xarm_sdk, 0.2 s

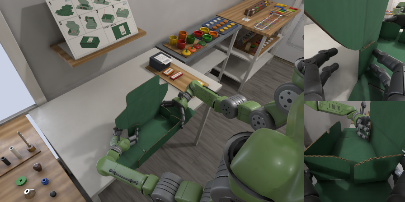R 526 -108 844, -2 97 -26, 100 2 0, 126, tips 18 -93 132, 18 87 137, -18 85 139, -18 -95 133. L 615 99 835, 45 -86 -25, -88 -47 -1, 71, tips 18 44 146, 18 -43 147, -18 -43 146, -18 43 147. Base. Camera 114 461 1703, 47 -50 -72, -71 -71 3
right.set_servo_cartesian([526.2, -108.0, 843.5, 179.3, -75.0, 92.1])
right.set_gripper_position(850)
right.move_thumb(18.2, -92.9, 132.2)
right.move_index(18.4, 86.9, 136.8)
right.move_middle(-18.4, 84.7, 138.7)
right.move_ring(-18.4, -94.7, 133.2)
left.set_servo_cartesian([614.8, 98.8, 835.1, -178.9, -75.5, -63.2])
left.set_gripper_position(477)
left.move_thumb(18.5, 44.2, 146.3)
left.move_index(18.4, -42.5, 146.7)
left.move_middle(-18.4, -42.8, 146.5)
left.move_ring(-18.4, 42.9, 146.5)
base.move(0.0, 0.0, 0.0)

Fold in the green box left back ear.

right.set_servo_cartesian([525.9, -107.6, 843.6, 179.0, -74.9, 92.6])
right.move_thumb(18.2, -91.3, 133.1)
right.move_index(18.4, 81.3, 140.6)
right.move_middle(-18.4, 83.1, 139.5)
right.move_ring(-18.4, -93.1, 134.5)
left.set_servo_cartesian([614.7, 99.5, 835.0, -178.6, -75.6, -63.2])
left.set_gripper_position(476)
left.move_thumb(18.5, 43.5, 146.5)
left.move_index(18.4, -41.9, 146.9)
left.move_middle(-18.4, -43.3, 146.4)
left.move_ring(-18.4, 43.2, 146.5)
